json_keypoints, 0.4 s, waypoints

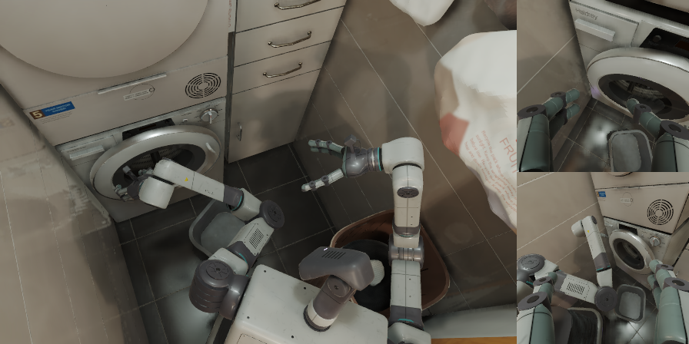R 508 141 1113, -23 83 -50, 96 12 -23, 126, tips 0 -75 146, 12 74 147, -12 74 147. L 363 651 826, 23 63 -74, 94 -34 0, 66, tips 0 42 145, 12 -41 147, -12 -41 147. Camera 25 193 1998, 42 7 -91, 37 -92 10
{"right": {"points": [535.5, 40.9, 1173.6, 437.8, 132.0, 1130.2, 578.8, 150.0, 1096.3], "thumb": [0.0, -74.9, 145.6], "index": [11.5, 73.7, 146.7], "middle": [-11.5, 73.7, 146.7]}, "left": {"points": [335.3, 575.9, 914.7, 403.2, 636.7, 825.6, 322.4, 666.0, 825.5], "thumb": [0.0, 42.2, 145.4], "index": [11.5, -40.9, 147.0], "middle": [-11.5, -40.9, 146.5]}}

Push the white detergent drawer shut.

{"done": true}
